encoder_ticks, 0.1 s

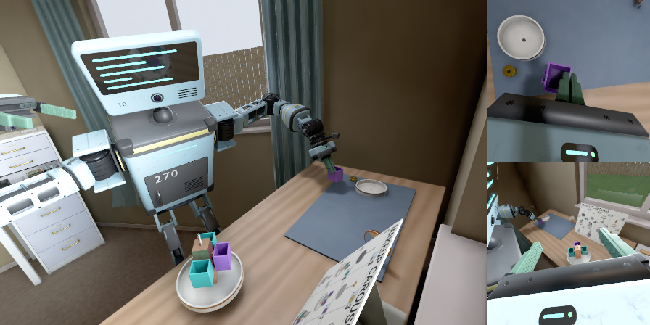R joints 103 64 0 121 -59 85 8, 342 -266 547, 48 81 -34, 87 -49 6, 110. L joints 96 109 -83 115 -93 41 7, 406 573 121, 54 -1 -84, -2 -100 0, 2. Torso joints 376. Base. Camera 965 -141 589, -81 42 -40, 51 85 -14
3215,2781,2048,3421,1379,3015,2138,110,3144,3290,1106,3353,988,2514,2124,2,376,0,0,2048

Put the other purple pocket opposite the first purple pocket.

3214,2781,2048,3421,1380,3015,2138,110,3139,3261,1163,3424,932,2569,2221,3,376,0,0,2048
